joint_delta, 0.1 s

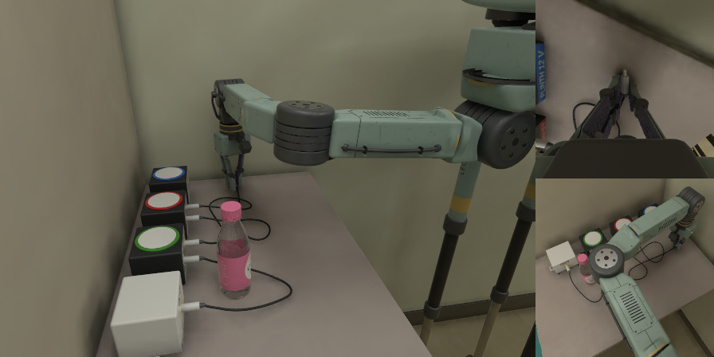R joints -2 95 92 89 85 88 168, 645 -379 23, 0 0 -100, -96 -27 0, 11. Torso joints 589. Base. Camera 792 509 464, -24 -87 -43, -96 27 -1

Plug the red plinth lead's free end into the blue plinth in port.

R498513490495488511471489 B500500500
